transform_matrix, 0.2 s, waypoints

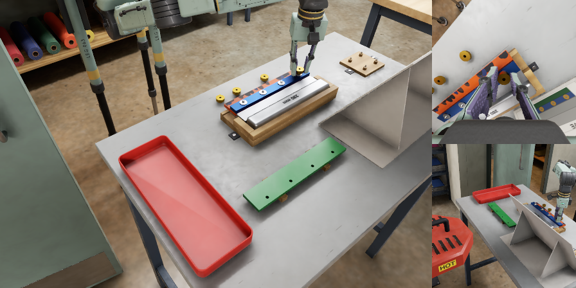R 721 381 72, 0 0 -100, 47 88 0, 24. Base. Camera 1336 -186 603, -62 30 -73, 45 89 -1
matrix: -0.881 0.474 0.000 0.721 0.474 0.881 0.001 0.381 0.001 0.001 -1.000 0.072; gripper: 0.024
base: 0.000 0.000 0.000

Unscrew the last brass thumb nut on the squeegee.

matrix: -1.000 -0.019 -0.001 0.722 -0.019 1.000 0.001 0.381 0.001 0.001 -1.000 0.073; gripper: 0.015
